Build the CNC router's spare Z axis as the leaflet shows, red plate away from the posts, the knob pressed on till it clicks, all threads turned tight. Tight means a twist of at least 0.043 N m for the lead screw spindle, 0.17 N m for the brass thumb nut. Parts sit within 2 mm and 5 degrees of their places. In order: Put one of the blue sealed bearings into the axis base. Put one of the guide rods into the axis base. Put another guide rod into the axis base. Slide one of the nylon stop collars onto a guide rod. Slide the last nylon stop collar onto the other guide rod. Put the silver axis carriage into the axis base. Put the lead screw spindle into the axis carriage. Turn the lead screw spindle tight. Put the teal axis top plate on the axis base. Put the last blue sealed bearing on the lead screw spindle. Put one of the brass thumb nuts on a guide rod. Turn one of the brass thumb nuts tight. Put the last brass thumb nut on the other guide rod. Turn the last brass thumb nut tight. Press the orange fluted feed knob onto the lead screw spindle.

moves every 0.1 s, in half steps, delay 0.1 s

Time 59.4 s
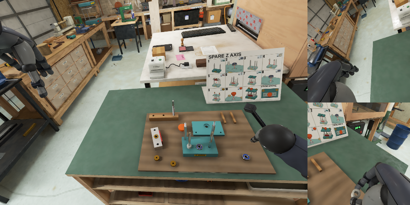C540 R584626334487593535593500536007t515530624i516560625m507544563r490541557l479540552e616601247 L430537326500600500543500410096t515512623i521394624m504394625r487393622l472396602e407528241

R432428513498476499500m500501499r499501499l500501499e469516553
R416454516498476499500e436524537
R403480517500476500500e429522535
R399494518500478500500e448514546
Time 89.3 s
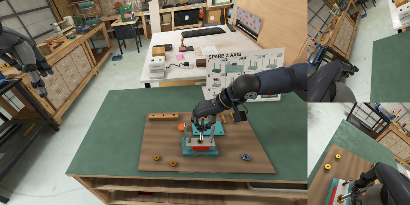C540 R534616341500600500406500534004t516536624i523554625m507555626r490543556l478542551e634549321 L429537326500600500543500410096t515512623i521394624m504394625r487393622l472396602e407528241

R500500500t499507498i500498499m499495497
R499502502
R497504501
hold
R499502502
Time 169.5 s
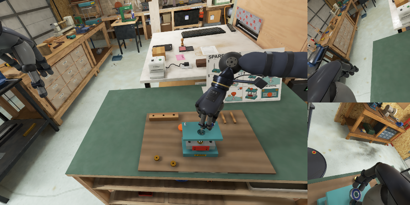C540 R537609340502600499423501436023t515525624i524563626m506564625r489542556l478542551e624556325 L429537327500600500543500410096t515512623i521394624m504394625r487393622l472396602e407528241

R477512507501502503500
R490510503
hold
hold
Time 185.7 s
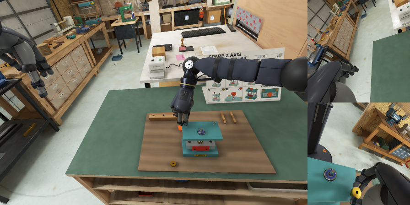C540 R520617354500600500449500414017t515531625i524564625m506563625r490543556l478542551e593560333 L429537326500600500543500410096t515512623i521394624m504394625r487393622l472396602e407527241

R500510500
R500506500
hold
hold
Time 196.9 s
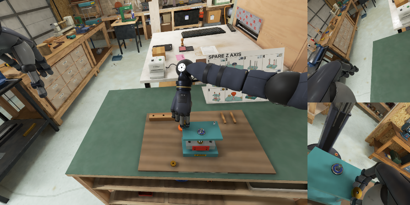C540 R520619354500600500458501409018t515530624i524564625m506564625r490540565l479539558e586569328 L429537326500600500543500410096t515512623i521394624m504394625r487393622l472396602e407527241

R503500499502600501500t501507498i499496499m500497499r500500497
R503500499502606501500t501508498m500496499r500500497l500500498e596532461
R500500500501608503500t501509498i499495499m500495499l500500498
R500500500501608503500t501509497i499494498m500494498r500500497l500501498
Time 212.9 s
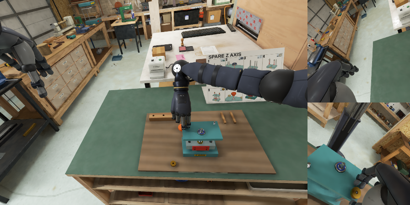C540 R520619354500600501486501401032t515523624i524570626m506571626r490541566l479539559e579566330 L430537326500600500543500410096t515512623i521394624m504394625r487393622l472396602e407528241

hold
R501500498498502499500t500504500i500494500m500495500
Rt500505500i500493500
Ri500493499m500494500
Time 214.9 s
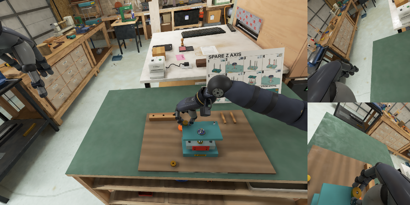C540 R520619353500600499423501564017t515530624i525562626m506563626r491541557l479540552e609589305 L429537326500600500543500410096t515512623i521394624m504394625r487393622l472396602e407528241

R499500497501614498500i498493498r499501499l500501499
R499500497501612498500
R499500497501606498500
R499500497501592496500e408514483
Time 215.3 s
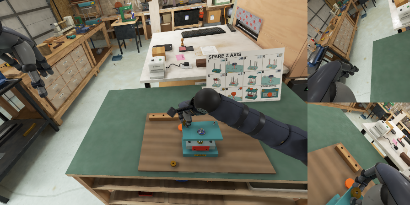C540 R520619354499600499495501600017t516530624i524562626m506562626r490542556l478541551e590599295 L429537327500600500543500410096t515512623i521394624m504394625r487393622l472396602e407528241

R499500497501572496500
R499500497501542496500
hold
hold
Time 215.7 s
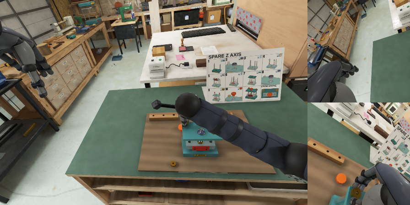C540 R520619353500600501529499596017t515530624i524562626m506562626r490542556l478541551e580599294 L429537327500600500543500410096t515512623i521394624m504394625r487393622l472396602e407527241

R501500498498500499500
hold
R501498498500494500500t501505499i499496499m500497499r500501500
R501498498500480500500t500501500i500499500m500499500r500500499
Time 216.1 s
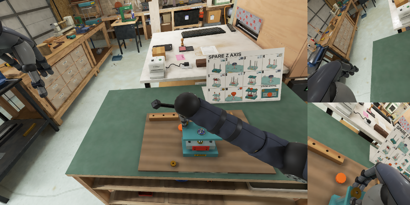C540 R520619354500600500528500596018t516530624i524562626m506562626r490542556l478541551e581599294 L429537327500600500543500410096t515512623i521394624m504394625r487393622l472396602e407527241

R501498498500462500500t500499500i500501500m500501500r500499500
R501496498500438500500t500497500i500502500m500503500r500499500
R501496498500416500500t499496500i500503500m500504500e586482525
R500496500500398500500t499494500i500507500m500507500r500500502l500499501
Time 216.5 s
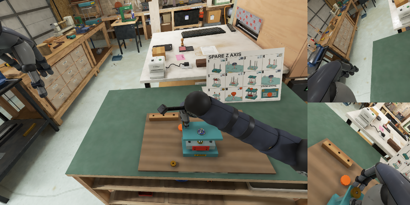C540 R520619353501600500484500599024t516527624i524565626m506566626r490541556l478541551e593597297 L429537326500600500543500410096t515512623i521394624m504394625r487393622l472396602e407528241

R502496501497388501500t500497500i500506499m500506499r500499505l500499503
R502496501497384501500t500498500m500503499l501497504
R501498503499386502500i500501500l501499505
R501500503499390504500r500500502
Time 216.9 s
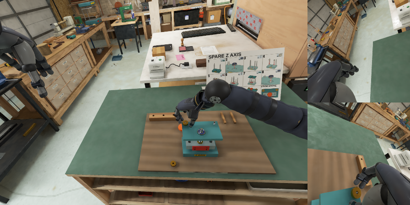C540 R520618353502600500415502553032t515523624i524571625m506571625r490540561l479539555e611586308 L430537326500600500543500410096t515512623i521394624m504394625r487393622l472396602e407528241

R501498503497394503500r500500502l500500502
R501498503497396501500r500500502l500500502
R499498504499394502500r500500502e453472545
R497500501499390502500r500500502l500500502
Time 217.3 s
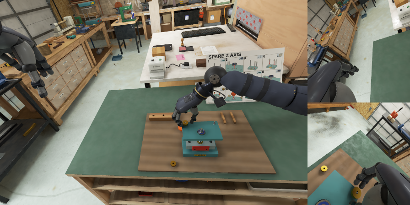C540 R520618353501600500403501478032t515523624i524571626m506571625r490540563l478539558e608577318 L430537326500600500543500410096t515512623i521394624m504394625r487393622l472396602e407528241

R497500501497386501500r500500502
R499502502498384499500r500500502
R498502499498386499500
R498502499498404499500
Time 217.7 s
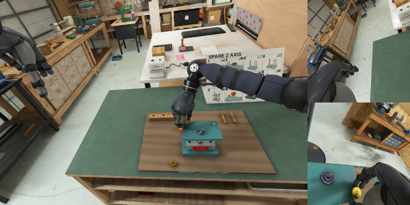C540 R520619354500600500452500412032t515523624i524571626m506571625r490540566l478539559e588570328 L429537327500600500543500410096t515512623i521394624m504394625r487393622l472396602e407528241

R500500500501428498500
R502500501501460498500
R503500499501486498500
hold
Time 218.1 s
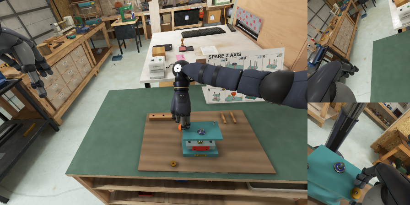C540 R520619354500600500485500401032t515523624i524571626m506571625r490540566l478539559e579566330 L429537326500600500543500410096t515512623i521394624m504394625r487393622l472396602e407528241

hold
hold
hold
R499500502500500500500t500505500i500493500m500496500
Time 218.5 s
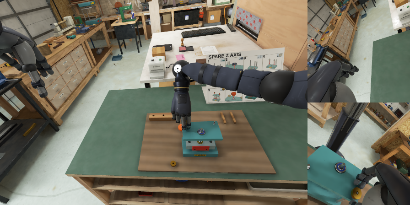C540 R520619354500600500484500401032t515523624i524571626m506571625r490540566l478539559e579566330 L429537327500600500543500410096t515512623i521394624m504394625r487393622l472396602e407528241

hold
Rt500505500i500493499m500496500
Rt500505500i500493499m500496500
Ri500496500m500496500
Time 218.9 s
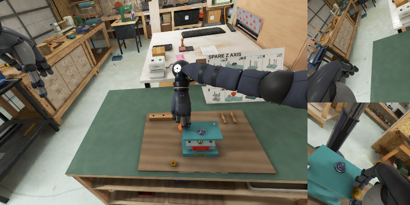C540 R520619354500600500485500401021t515529624i524563625m506566625r490540566l478539559e579566330 L429537326500600500543500410096t515512623i521394624m504394625r487393622l472396602e407528241

R500498500500504500500t500504500i499500500m500496500
R500500500500522500500t500501499i499498499m500500501
R500500500500544500500t500506498i499495498m500499499
R502500501500570500500t500510497i499493498m500497498r500500497l501501498
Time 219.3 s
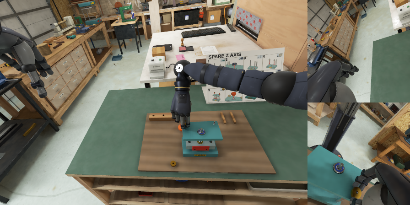C540 R520619354501600500468500405019t515529624i524563625m506564626r490540566l478539559e583568329 L429537326500600500543500410096t515512623i521394624m504394625r487393622l472396602e407528241

R502500501499590502500t501512497i499492498m500495497
R501500498501602503500r500500497l501501497
R501500498502608501500t503511497r500500497e595530459
R500500500500612500500i498493498r500500497l500500498
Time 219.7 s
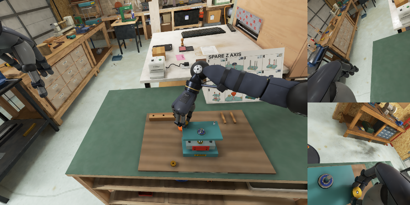C540 R520619354501600500413501451017t514531624i525562625m507564625r490540562l479540556e601576322 L430537326500600500543500410096t515512623i521394624m504394625r487393622l472396602e407527241

R500500500500612500500r500500497l500500498
R499500497499608502500e544544441
R499500497499608502500r500501497l500501498e516556436
R498500499500610500500
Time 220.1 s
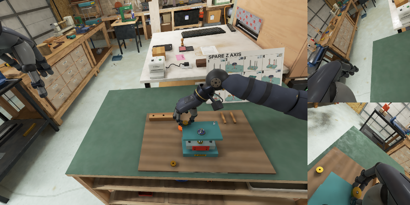C540 R520619353500600499404500530017t515531624i524562626m507564624r490540559l479540554e611584310 L430537326500600500543500410096t515512623i521394624m504394625r487393622l472396602e407528241

R498500499501610498500
R498500499501612498500r500501498l500501498e439558445
R498500499501614498500
R498500499501612498500
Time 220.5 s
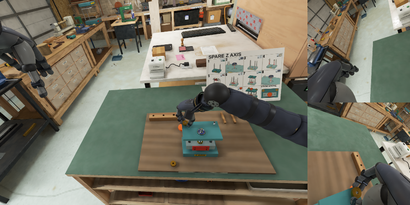C540 R520619353499600499457500590017t515531624i524562626m507563624r490542557l478542552e600595298 L430537326500600500543500410096t515512623i521394624m504394625r487393622l472396602e407527241

R498500499501608498500r499501499l500500499
R498500499501592498500e410510490
R498498499499570497500
R498498499499540497500
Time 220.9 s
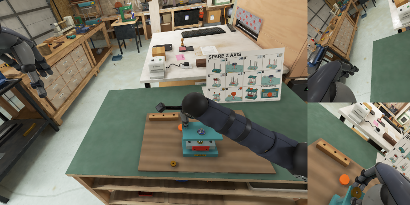C540 R520619353499600500523500597017t515530624i524562626m507563624r490542556l478542551e582599294 L429537326500600500543500410096t515512623i521394624m504394625r487393622l472396602e407527241

R500498500499516497500
hold
hold
R500498500501486498500t502509497i499494498m500497499r500501500
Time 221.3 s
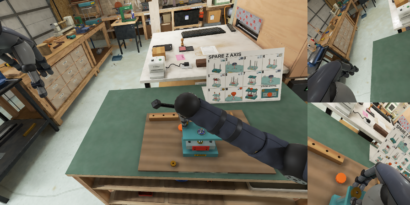C540 R520619353500600500530500595017t515530624i524562626m506563624r490542556l478542551e580599294 L429537326500600500543500410096t515512623i521394624m504394625r487393622l472396602e407527241

R500498500500470500500t501504499i500498499m500499499
R500496500500446500500t500499500i500501500m500501500r500499500
R500494500500424500500t499498500i500502500m500502500r500499500e579486523
R500496500498404499500t499497500i500503500m500504500
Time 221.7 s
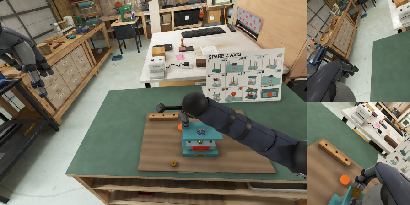C540 R520619354500600500492500600021t515528624i524563625m506565624r490542556l478542551e591598296 L429537326500600500543500410096t515512623i521394624m504394625r487393622l472396602e407528241

R503498499498390499500t499497500i500504500m500504500
R503498499499384502500t500496500i500507500m500504500r500498502l500499501
R502498501499384502500m500503501r500499506l501498505
R502500501497388501500i499503500r500499505l501499504
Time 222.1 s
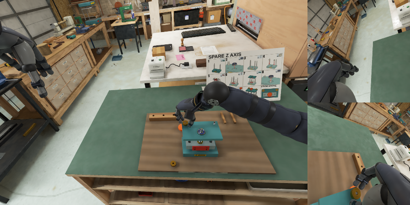C540 R520618353501600500421501561030t515524624i524570625m506569625r490540558l478541552e609588306 L430537326500600500543500410096t515512623i521394624m504394625r487393622l472396602e407528241

R502500501497392501500l501498504
R501500503497394503500r500500502l500499504
R499500502497394503500r500500502l500499504
R499500502497392501500r500500502e440474545
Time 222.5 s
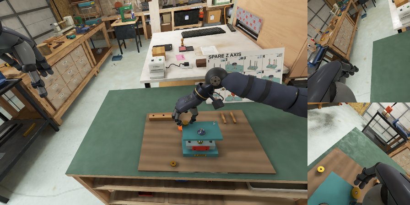C540 R520618354501600500401501486032t515523624i523570625m506570625r490540563l478539558e609578317 L429537326500600500543500410096t515512623i521394624m504394625r487393622l472396602e407528241

R500500500499388502500r500500502
R498502499497384501500r500500502
R498502499498382499500r500500502
R498502499498396499500
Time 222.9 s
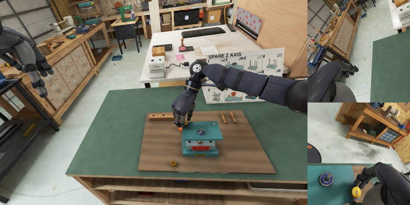C540 R520619354499600500445500416032t515523624i523570625m506570625r490540565l478539559e590571327 L430537327500600500543500410096t515512623i521394624m504394625r487393622l472396602e407527241

R498502499499418497500r500500501
R501500498501448498500
R503500499501476498500
hold
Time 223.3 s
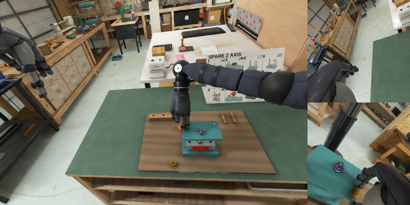C540 R520619354500600500484500401032t515523624i523570625m506570625r490540566l478539559e579566330 L429537326500600500543500410096t515512623i521394624m504394625r487393622l472396602e407527241

hold
hold
hold
R499500497500502500500t500505500i500495500m500495500
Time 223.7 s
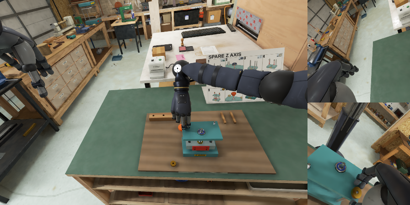C540 R520619354500600500484500401032t515523624i523570625m506570625r490540566l478539559e579566330 L429537327500600500543500410096t515512623i521394624m504394625r487393622l472396602e407527241

R501498498
Ri500495500m500495500
Rt500504500i500495500m500495500
Rt500504500i500495500m500495500
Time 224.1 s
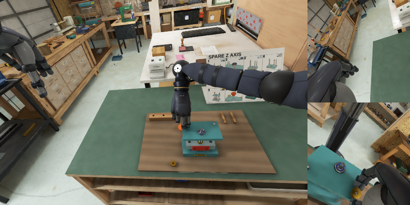C540 R520619354500600500483500401021t515528624i523565626m506564625r490540566l478539559e579566330 L430537326500600500543500410096t515512623i521394624m504394625r487393622l472396602e407527241

R500500500500504500500t500504500i500494500m500499500
R500500500500522500500t500502499i500498499m500498499
R500502500500546500500t501507498i499497498m500496498r500500498l501500499
R502502501502570501500t501508497r500500497l501501497
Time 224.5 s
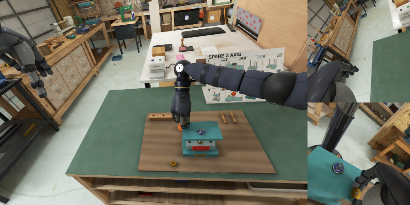C540 R520619354501600500467500406019t515529624i524563625m507563625r490540565l478539559e583568329 L429537326500600500543500410096t515512623i521394624m504394625r487393622l472396602e407527241

R502500501502590501500
R503500499499602502500t501508498i499495499m499495498r500500497l501500497
R501500498499608502500t501509498r500500497l501500498e595530459
R501500498500612500500t502510498i499494499m500494498l500500498
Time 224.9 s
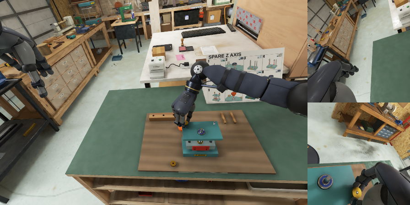C540 R520619354501600500412501452018t514530624i523563625m506563625r490540562l479539555e602576321 L429537326500600500543500410096t515512623i521394624m504394625r487393622l472396602e407528241

R501500498500612500500t502511497m500494498r500500497l500500498
R501500498501608503500l500500498e542546438
R501500498502608501500r500501497l500501498e513558432
R499500497500610500500l500501498
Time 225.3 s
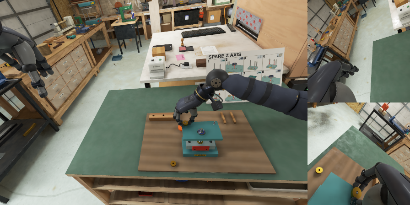C540 R520619353500600499405500531017t514530624i523563626m506563625r490540559l479540553e611584310 L430537327500600500543500410096t515512623i521394624m504394625r487393622l472396602e407528241

R499500497500610500500
R498500499503612499500i499494498r500501499l500501499
R498500499501614498500
R498500499501612498500
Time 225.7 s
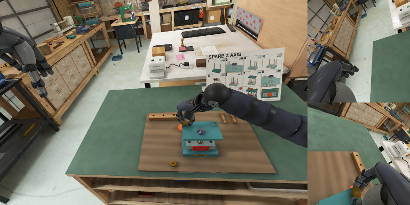C540 R520619353499600499458500591017t515530624i523563625m506563625r490542557l478541551e600595298 L430537326500600500543500410096t515512623i521394624m504394625r487393622l472396602e407527241

R499500497501608498500r499501499
R499500497501592496500e408512485
R498500499499572496500
R499500497499542497500
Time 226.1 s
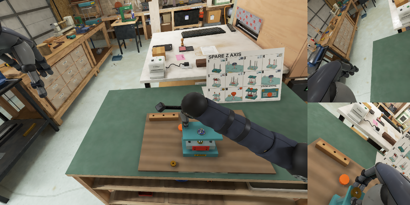C540 R520619353499600500525500597017t514530624i523562625m506562625r490542556l478541551e582599294 L429537326500600500543500410096t515512623i521394624m504394625r487393622l472396602e407527241

hold
hold
R499498497501486498500t502508498m500495498
R501498498501470498500t501503499i500498499m500498499
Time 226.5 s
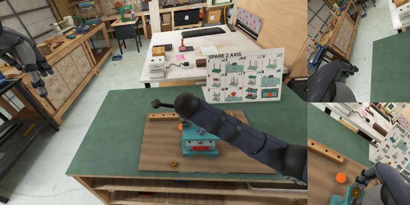C540 R520619353500600500528500596017t515530624i523563625m506563625r489542556l478541551e580599293 L429537327500600500543500410096t515512623i521394624m504394625r487393622l472396602e407527241

R501496498500446500500t500499500i500501500m500501500
R500496500500424500500t499498500i500502500m500502500
R500494500500404500500t499497500i500503500m500503500e597476531
R501496498500392500500t499496500i500504500m500504500
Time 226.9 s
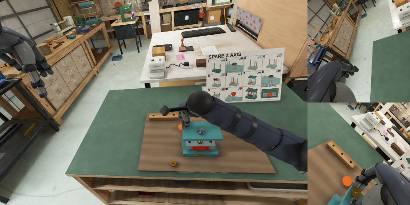C540 R520619353501600500475500597022t515528624i524565625m506565626r489542556l478541551e595597297 L429537326500600500543500410096t515512623i521394624m504394625r487393622l472396602e407528241

R502498501497386501500t500495500i500505500m500506500r500498503l500499503
R502498501497384501500t500497500m500504500r500498506
R501498503499388502500r501498506l501497504
R501498503499392502500r500500503l501499504
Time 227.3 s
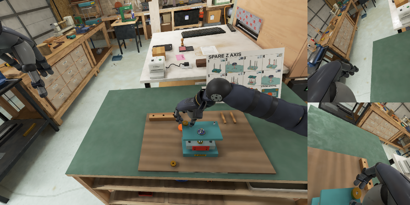C540 R520619353501600500411501545031t515524624i524570625m506570625r490540561l478540554e611585309 L430537326500600500543500410096t515512623i521394624m504394625r487393622l472396602e407528241

R501498504499394502500r500500502l501499504
R501498504497394501500r500500502e467466548
R501500503497392501500r500500502
R498502499497388501500r500500502l500500502
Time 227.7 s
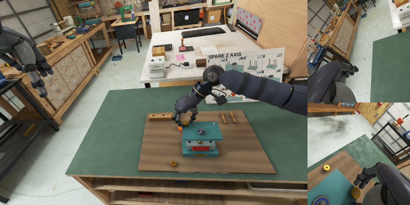C540 R520619353501600501405501468032t515523624i524570625m506570625r490540564l479539558e606577319 L430537326500600500543500410096t515512623i521394624m504394625r487393622l472396602e407527241

R497502501497384501500r500500502
R497502501500382500500
R498502499500396500500
R500500500499418497500
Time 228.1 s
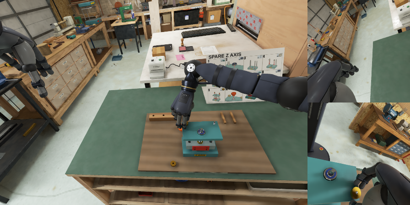C540 R520619354499600500460500408032t515523624i524570625m506570625r490540566l479539560e586569328 L429537327500600500543500410096t515512623i521394624m504394625r487393622l472396602e407527241

R502500501499448497500
R503500499501478498500
R503500499
hold
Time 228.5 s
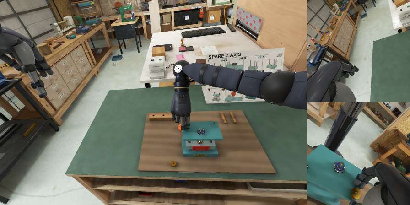C540 R520619354500600500482500402032t515523624i524570625m506570625r490540566l479539560e580567329 L429537326500600500543500410096t515512623i521394624m504394625r487393622l472396602e407527241

hold
hold
R498500499500498500500t500504501i500495500m500495500
hold
